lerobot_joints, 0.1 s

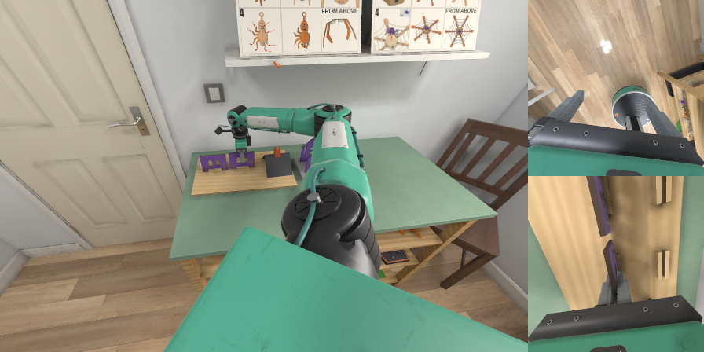R joints 61 82 -71 76 -91 79 -39, 504 -700 71, 0 1 -100, 55 -84 0, 6. L joints 113 54 -100 94 -76 98 -140, 598 343 321, 0 0 -100, 0 -100 0, 110. Torso joints 641. Base. Head -64 41. Camera 92 -77 619, 32 -68 -66, -90 -44 0
{"right_j1.pos": 60.8, "right_j2.pos": 81.8, "right_j3.pos": -70.8, "right_j4.pos": 76.5, "right_j5.pos": -91.4, "right_j6.pos": 79.2, "right_j7.pos": -39.1, "right_grip.pos": 5, "left_j1.pos": 112.9, "left_j2.pos": 54.4, "left_j3.pos": -99.6, "left_j4.pos": 94.3, "left_j5.pos": -76.1, "left_j6.pos": 98.0, "left_j7.pos": -140.1, "left_grip.pos": 100, "t1.pos": 640.6, "forward.pos": 0.0, "left.pos": 0.0, "turn_left.pos": 0.0, "pan.pos": -64.2, "tilt.pos": 41.3}

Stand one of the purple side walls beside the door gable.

{"right_j1.pos": 61.9, "right_j2.pos": 82.9, "right_j3.pos": -69.8, "right_j4.pos": 78.0, "right_j5.pos": -91.4, "right_j6.pos": 81.5, "right_j7.pos": -37.7, "right_grip.pos": 0, "left_j1.pos": 112.9, "left_j2.pos": 54.4, "left_j3.pos": -99.6, "left_j4.pos": 94.4, "left_j5.pos": -76.1, "left_j6.pos": 98.0, "left_j7.pos": -140.1, "left_grip.pos": 100, "t1.pos": 640.7, "forward.pos": 0.0, "left.pos": 0.0, "turn_left.pos": 0.0, "pan.pos": -64.2, "tilt.pos": 41.3}
